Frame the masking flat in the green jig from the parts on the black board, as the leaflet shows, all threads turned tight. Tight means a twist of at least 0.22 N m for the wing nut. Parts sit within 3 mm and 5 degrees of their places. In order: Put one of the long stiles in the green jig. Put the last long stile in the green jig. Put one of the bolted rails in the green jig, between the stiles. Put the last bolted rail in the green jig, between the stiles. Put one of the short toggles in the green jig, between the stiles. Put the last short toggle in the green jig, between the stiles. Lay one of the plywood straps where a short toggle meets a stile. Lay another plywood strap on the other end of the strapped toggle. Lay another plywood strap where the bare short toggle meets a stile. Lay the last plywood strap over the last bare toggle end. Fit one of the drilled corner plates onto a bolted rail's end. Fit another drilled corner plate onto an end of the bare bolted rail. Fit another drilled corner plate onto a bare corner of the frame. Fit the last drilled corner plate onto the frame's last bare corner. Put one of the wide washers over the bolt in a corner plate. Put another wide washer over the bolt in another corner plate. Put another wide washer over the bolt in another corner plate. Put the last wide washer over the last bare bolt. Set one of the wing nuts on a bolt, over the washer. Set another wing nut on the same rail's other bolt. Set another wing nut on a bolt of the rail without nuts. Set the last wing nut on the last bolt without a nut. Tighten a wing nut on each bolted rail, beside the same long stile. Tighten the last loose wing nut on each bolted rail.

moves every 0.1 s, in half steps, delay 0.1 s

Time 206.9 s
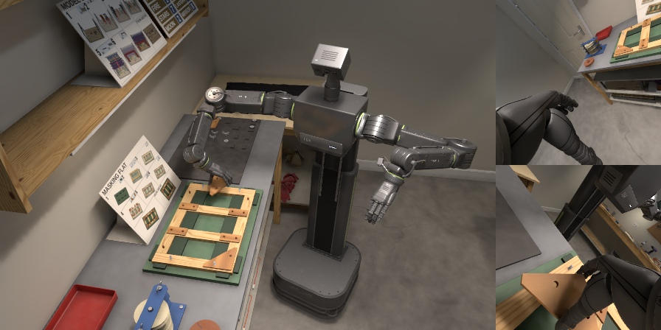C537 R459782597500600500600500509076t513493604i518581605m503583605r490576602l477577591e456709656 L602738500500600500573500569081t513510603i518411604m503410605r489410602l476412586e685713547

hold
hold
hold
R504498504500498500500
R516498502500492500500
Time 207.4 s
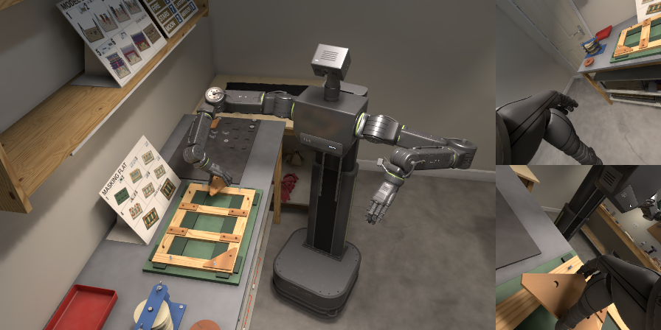C537 R459782597500600500600500509076t513493604i518581605m503583605r490576602l477577591e456709656 L602738500500600500573500569081t513510603i518411604m503410605r489410602l476412586e685713547

R534498501500482500500
R562500500500466500500
R587500501500452500500t499513503m503493500
R607500501500444500500
R613500503500440500500e497488452
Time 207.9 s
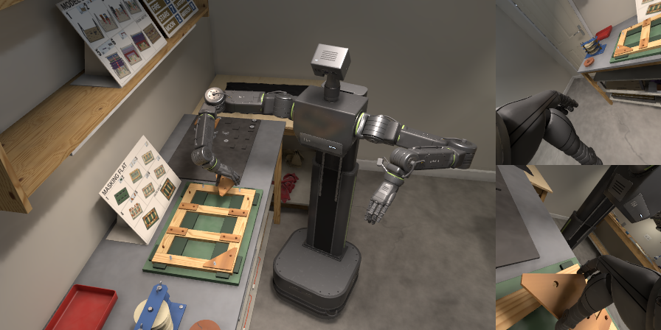C537 R469782597500600500596500528077t512493604i518580605m503583605r490576602l477577591e456709655 L602738500500600500573500569081t513510603i518411604m503410605r489410602l476412586e685713547

R607514501500442498500
R591530503502450496500
R560540502503466494500
R532540501
R512528503502494496500
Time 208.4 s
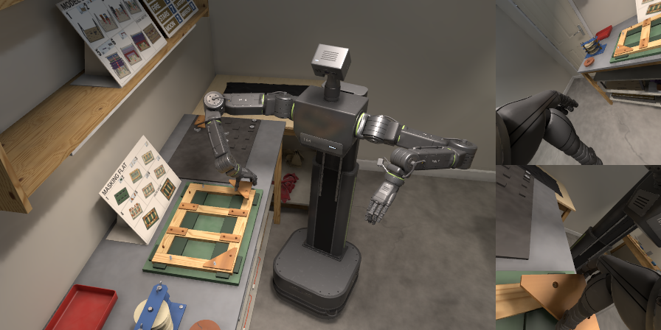C537 R487787596501600501581499559077t512492604i518580605m504583605r490576602l477577591e455708644 L602739500500600500573500569081t513510603i518411604m503410605r489410602l476412586e685713547

Rt501514503
hold
R500500502
hold
hold
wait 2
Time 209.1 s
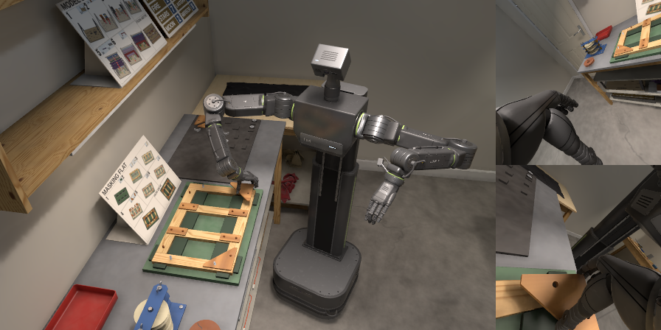C537 R488790597502600502580497560077t512493604i518580605m504583605r490576602l477577591e455710641 L602738500500600500573500569081t513510603i518411604m503410605r489410602l476412586e685713547

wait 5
R500502504496502502500
R501506506492504503500
R501510508492504503500
R503512506
R502514504
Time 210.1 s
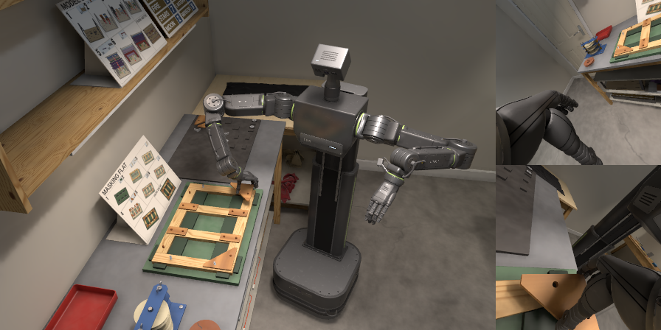C537 R488790597501600499581500559077t512493604i518580605m504583605r490576602l477577591e455710643 L602738500500600500573500569081t513510603i518411604m503410605r489410602l476412586e685713547

R500514502
R500514502
R500514502
R500514502
R500514502
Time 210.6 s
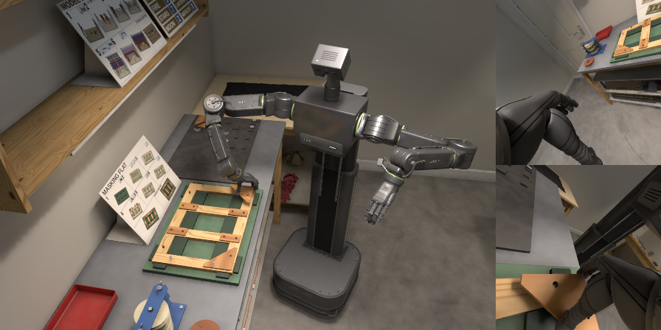C537 R488793597501600498581500559077t512492604i518580605m504583605r490576602l477577591e455712643 L602738500500600500573500569081t513510603i518411604m503410605r489410602l476412586e685713547

R500514502
R500516502t502514503
R500514502e499500490
R500512502
hold
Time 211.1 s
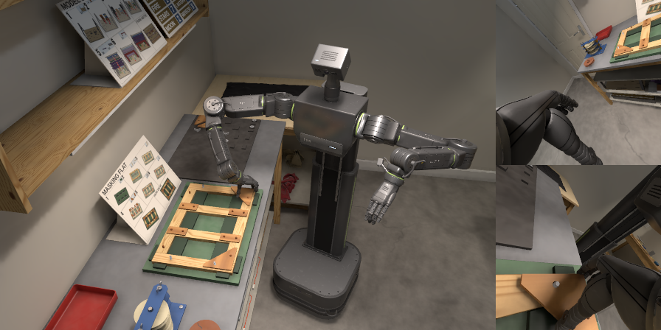C537 R488797597501600498581500559077t513492604i518580605m504583605r490576602l477577591e455713641 L602738500500600500573500569081t513510603i518411604m503410605r489410602l476412586e685713547

hold
hold
R500500502
hold
hold
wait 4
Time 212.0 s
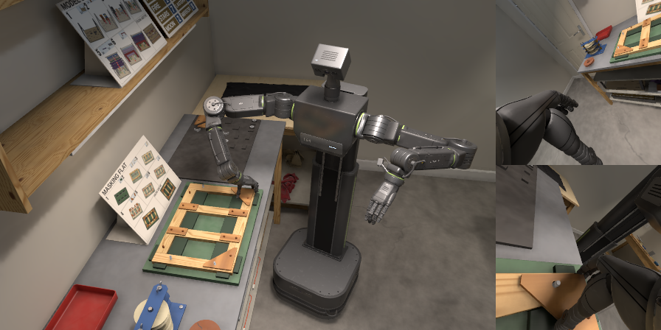C537 R488797597501600498581500559077t513492604i518580605m504583605r490576602l477577591e455712641 L602738500500600500573500569081t513510603i518411604m503410605r489410602l476412586e685713547

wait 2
R500500502500500500500t500509502i499494501m501496501
Rt500502500i500499500m500499500
Rt500499500i500501500m500501500r500501500l500501500
Rt500499500i499502500m500502500r500502500l500502499
Rt500498500i499502500m501502500r500503500l500502499
Rt500498499i500503500m500503500r500503500l500503499
Rt500493497i500508498m500511498r500510500l500506497
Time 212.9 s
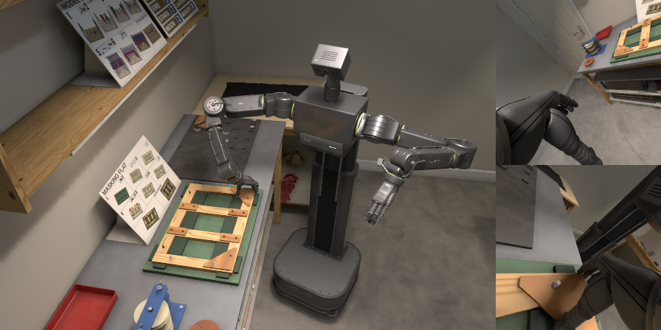C537 R488797597501600498581500559081t513490603i518583605m504584605r489578602l477577591e455712641 L602738500500600500573500569081t513510603i518411604m503410605r489410602l476412586e685713547

Rt500495497i500509497m500511498r500512499l500509496
Rt500498499r500511498l499513493
Rm500501500r500508498l499510494
R500494502t501501501l499507496
R500482502500500502500t500501500l500502499
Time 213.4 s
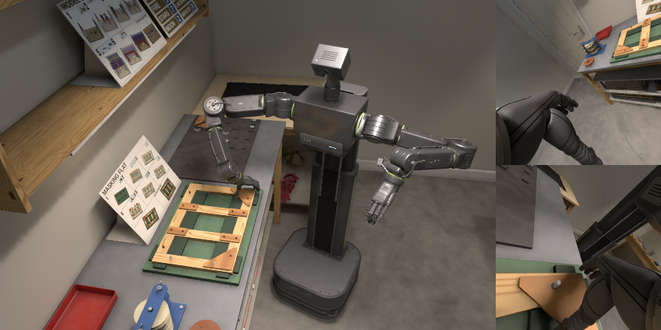C537 R488797597501600498581500559081t513486602i518592603m504594603r489592601l477590584e455713641 L602738500500600500573500569081t513510603i518411604m503410605r489410602l476412586e685713547

R502464502
R502442502t499500500
R500426502502500502500
R500428502
R500442502
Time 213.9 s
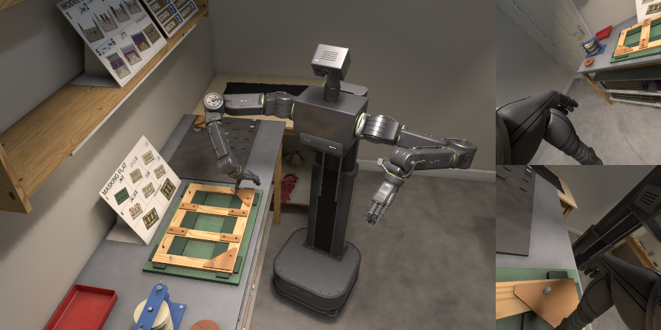C537 R488788597500600499581501559081t513486602i518592602m504593604r489593600l477591584e455710644 L602738500500600500573500569081t513510603i518411604m503410605r489410602l476412586e685713547

R500466502502500500500
R500484502
hold
hold
hold
B498499495
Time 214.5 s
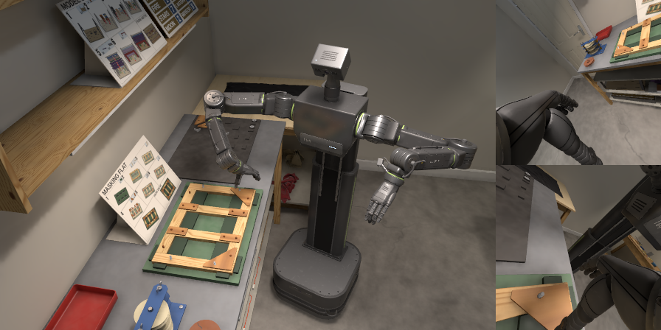C537 R488782597500600500581500559081t513486602i518592602m504593604r489593600l477591584e455708646 L602738500500600500573500569081t513510603i518411604m503410605r489410602l476412586e685713547

B493498484
B487496469
B482494455
B477492443
B472491435
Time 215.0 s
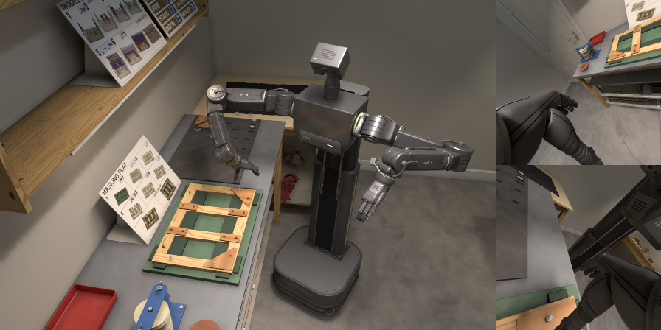C537 R487782610500600500586500552081t513486602i518592602m504593604r489593600l477591584e458708662 L592739503500600500578500562081t513510603i518411604m503410605r489410602l476412586e679713544

B470491429
B469491425
B469491425
B471491430
B474492437
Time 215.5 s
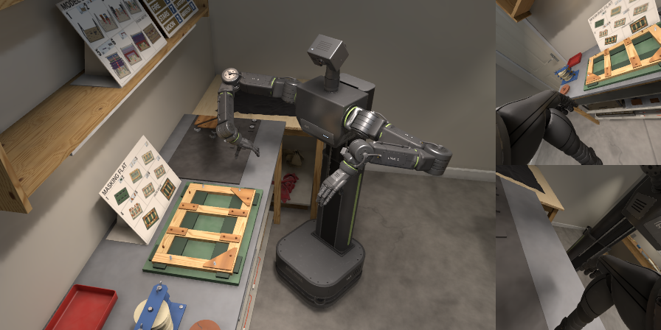C537 R489782653500600500596500528081t513486602i518592602m504593604r489593600l477591584e475708710 L563738523500600500592500540081t513510603i518411604m503410605r489410602l476412586e658713538

B478493447
B483494459
B489496473
B495498488
hold
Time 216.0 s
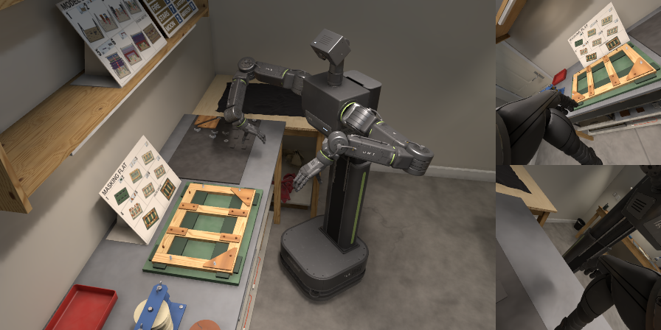C537 R497782680500600499599500510081t513486602i518592602m504593604r489593600l477591584e493708739 L547738539500600500597500523081t513510603i518411604m503410605r489410602l476412586e643712538

hold
hold
hold
hold
hold
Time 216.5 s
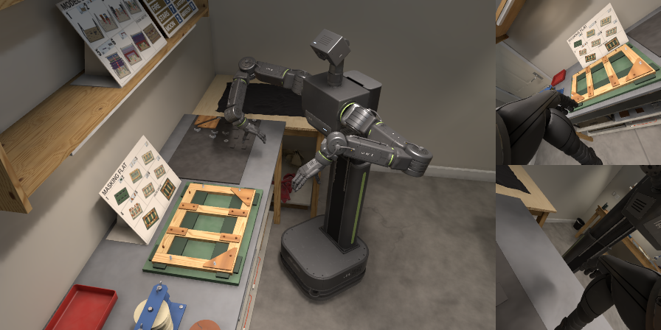C537 R497782680500600500600500510081t513486602i518592602m504593604r489593600l477591584e494708739 L547739539500600500597500523081t513510603i518411604m503410605r489410602l476412586e642713538

hold
hold
R493500509500512500500
R482498518500524500500
R465498532500544500500
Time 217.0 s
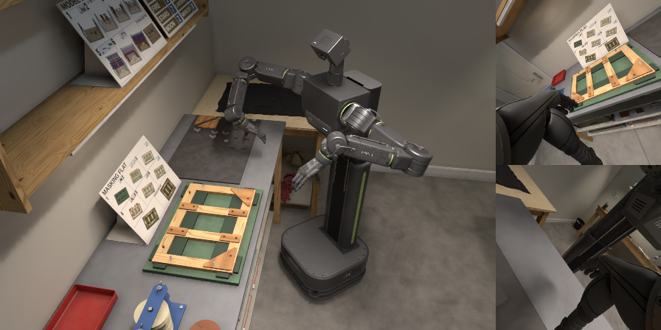C537 R497782681500600500600500509081t513486602i518592602m504593604r489593600l477591584e494708740 L547739539500600500597500523081t513510603i518411604m503410605r489410602l476412586e642713538

R452498543500558500500
R443500550500570500500
R437500555500576500500
R435500555500578502500
R435500555500580502500
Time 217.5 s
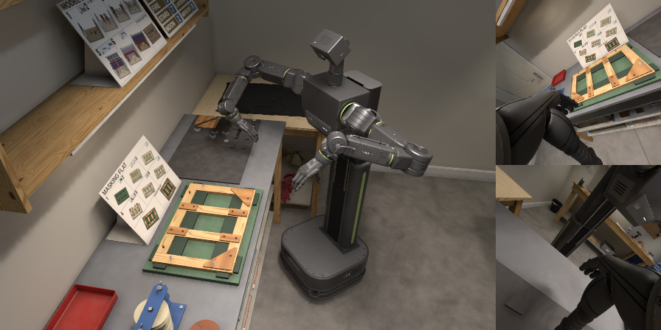C537 R487782689500600500595500469081t513486602i518592602m504593604r489593600l477591584e501710750 L547738539500600500597500523081t513510603i518411604m503410605r489410602l476412586e642713538

R437498555500580502500
R437498555500580500500
R435498555500578500500
R435500555500578500500
R435500555500578502500
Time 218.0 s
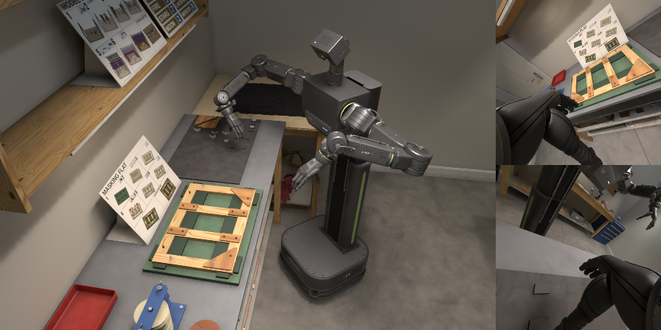C537 R474782699500600500564500423081t513486602i518592602m503593604r489593600l477591584e510713759 L547738539500600500597500523081t513510603i518411604m503410605r489410602l476412586e642713538

R437500555500580502500
R437498555500580502500
R437498555502580502500
R435498555502580502500
R435498553500578502500
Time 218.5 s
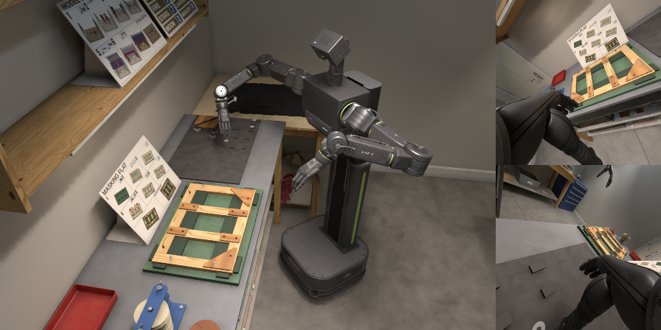C537 R461782711500600500513500401081t513486602i518592602m503593604r489593600l477591584e517715764 L547738539500600500597500523081t513510603i518411604m503410605r489410602l476412586e642713538

R437498557500578502500
R442498558500578502500
R448498564500580502500
R454498567500580502500
R461498572500580502500e529508513
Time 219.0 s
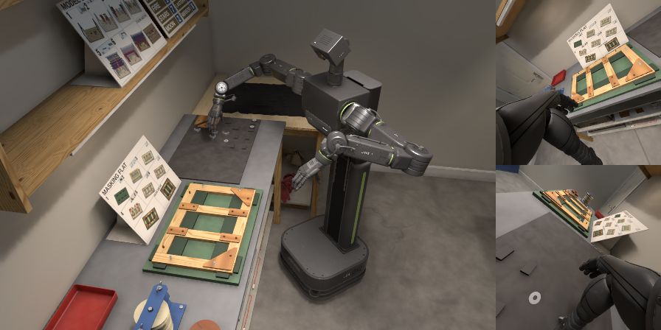C537 R448782722501600500458501409081t513486602i518592602m503593604r489593600l477591584e522715767 L547738539500600500597500523081t513510603i518411604m503410605r489410602l476412586e642713538

R465498574500578502500e527508513
R465498576500578502500e523506512
R467500576500578502500
R468500578502580502500
R467498576502580502500
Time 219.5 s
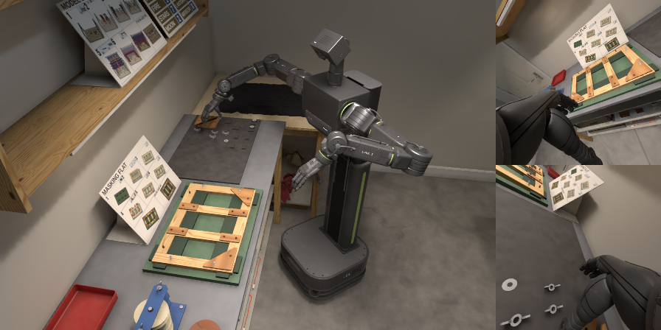C537 R440782738501600500416501446081t513486602i518592602m503593604r489593600l477591584e527716770 L547738539500600500597500523081t513510603i518411604m503410605r489410602l476412586e642713538

R465498576502580502500
R465498576502580502500
R466498578502578502500
R466498578502578502500
R466498578502580502500
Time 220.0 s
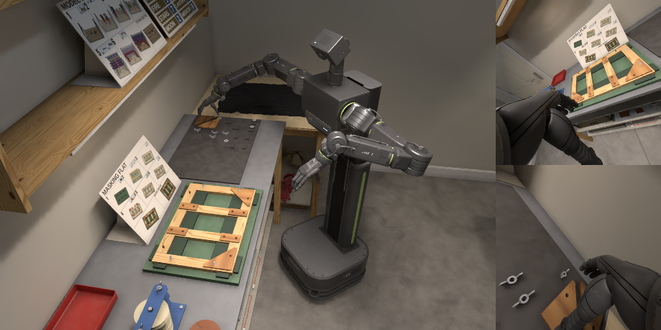C537 R433782754501600500400501500081t513486602i518592602m503593604r489593600l477591584e526715769 L547738539500600500597500523081t513510603i518411604m503410605r489410602l476412586e642713538

R465498576502580502500
R465498576502580500500
R465498576502580500500
R467504576502580500500
R469512573504576502500
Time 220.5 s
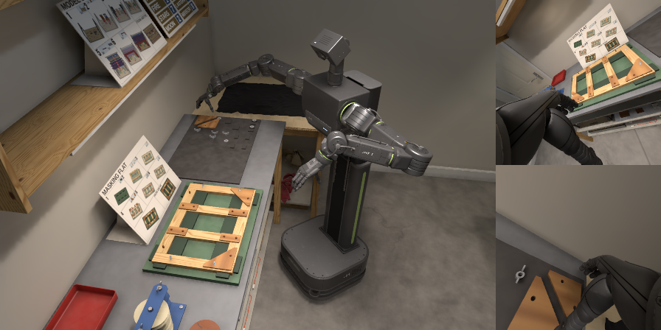C537 R426782770501600499415502553081t513486602i518592602m503593604r489593600l477591584e517715764 L547738539500600500597500523081t513510603i518411604m503410605r489410602l476412586e642713538

R474542559506562503500e423510435
R482572540506544503500
R490576521506526503500
R497562508506512503500
R500538502
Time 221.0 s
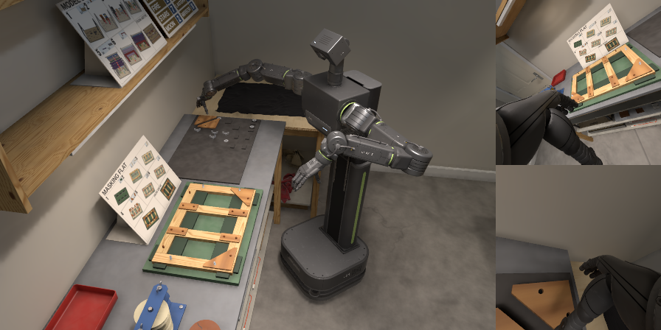C537 R421791782500600500443500582081t513486602i518592602m503593604r489593600l477591584e504718753 L547738539500600500597500523081t513510603i518411604m503410605r489410602l476412586e642713538

hold
R502506498
hold
hold
hold
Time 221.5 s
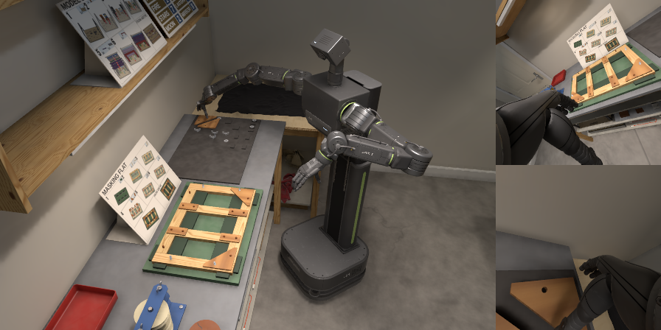C537 R420796782499600502445498583081t513486602i518592602m503593604r489593600l477591584e502720750 L547738539500600500597500523081t513510603i518411604m503410605r489410602l476412586e642713538

hold
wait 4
R500512500
R498528500
R498536500
R500536500502500502500
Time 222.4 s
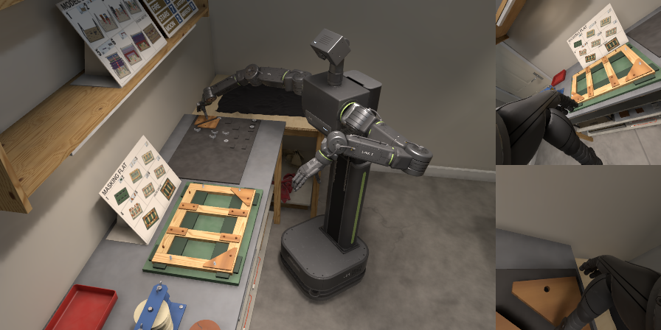C537 R420799782499600502445498583081t513486602i518592602m503593604r489593600l477591584e501722749 L547738539500600500597500523081t513510603i518411604m503410605r489410602l476412586e642713538

hold
R502512500
hold
hold
hold
